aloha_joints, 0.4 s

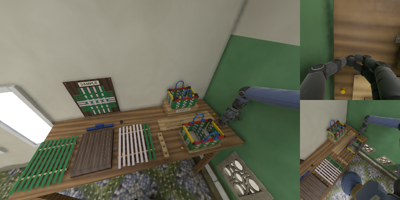R joints 93 62 -121 77 -62 7 2, 748 -685 46, 0 1 -100, -24 97 1, 21, tips 0 -22 176, 15 22 178, -15 22 179. Torso joints 801. Base. Camera 141 -7 827, 76 3 -65, 4 -100 -1
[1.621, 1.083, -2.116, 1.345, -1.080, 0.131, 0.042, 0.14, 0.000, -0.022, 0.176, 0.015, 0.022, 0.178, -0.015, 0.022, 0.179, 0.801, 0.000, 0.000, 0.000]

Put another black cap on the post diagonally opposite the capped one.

[1.713, 1.127, -2.102, 1.443, -1.174, 0.110, 0.077, 0.04, 0.000, -0.010, 0.172, 0.015, 0.014, 0.175, -0.015, 0.011, 0.175, 0.797, 0.000, 0.000, 0.000]
